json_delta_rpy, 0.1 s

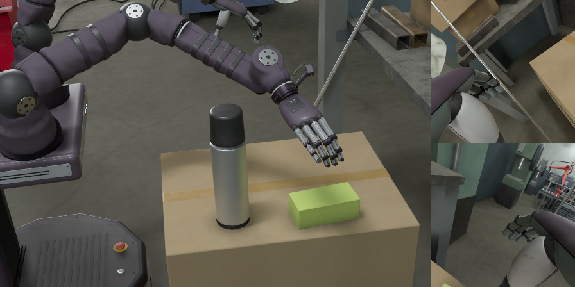R 771 -389 813, 34 -23 -91, 14 -95 29, 114, tips 15 -24 137, 21 109 141, 4 109 141, -13 110 136, -28 111 118. L 649 153 889, 0 0 -100, -100 0 0, 114, tips 15 24 137, 21 -109 141, 4 -109 140, -13 -110 136, -28 -111 118. Camera 397 -1625 1600, 8 86 -51, 99 -14 -7

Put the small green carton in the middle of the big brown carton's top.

{"right": {"position": {"x": 2.9, "y": 6.1, "z": -7.7}, "rotation": {"roll": 0.3, "pitch": -0.9, "yaw": -2.4}}}
